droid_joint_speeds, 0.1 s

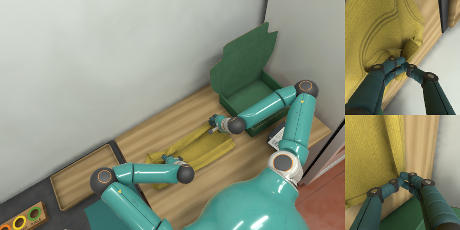R joints 106 87 -82 144 -134 73 -86, 490 -217 42, 65 2 -76, 76 -2 65, 0, tips 0 -5 144, 12 2 146, -12 4 146. L joints 132 50 -99 142 -128 91 153, 454 68 60, 71 1 -71, 63 45 63, 0, tips 0 5 145, 12 -2 146, -12 -4 146. Torso joints 363. Base. Camera -66 184 1189, 52 -19 -83, -54 -83 -15

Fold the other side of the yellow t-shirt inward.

[0.03, 0.02, 0.01, -0.03, 0.15, -0.02, -0.06, 1.00, 0.000, 0.000, 0.000, 0.000, 0.000, 0.000, 0.000, 0.000, 0.000, -0.04, 0.07, 0.01, 0.01, 0.01, -0.08, -0.03, 1.00, 0.000, 0.000, 0.000, 0.000, 0.000, 0.000, 0.000, 0.000, 0.000, 0.000, 0.000, 0.000, 0.00]
